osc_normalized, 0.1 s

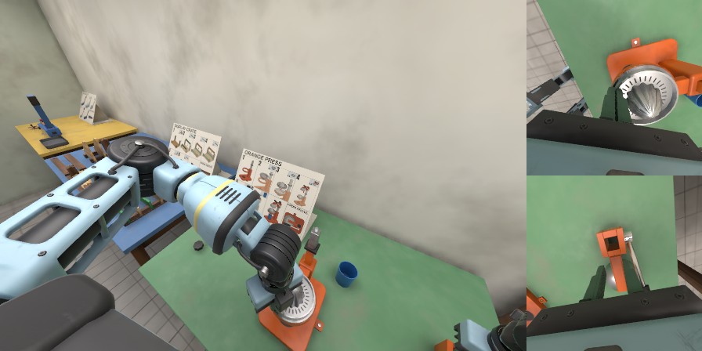R 414 -346 94, 1 0 -100, -32 -95 0, 31. L 350 76 164, 0 -2 -100, 77 -63 1, 1. Base. Camera 177 33 651, 77 31 -56, 38 -93 0

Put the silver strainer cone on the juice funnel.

[0.000, 0.000, 0.000, 0.000, 0.000, 0.000, 0.44, 0.000, 0.000, 0.000, 0.000, 0.000, 0.000, 1.00, 0.000, 0.000, 0.000]
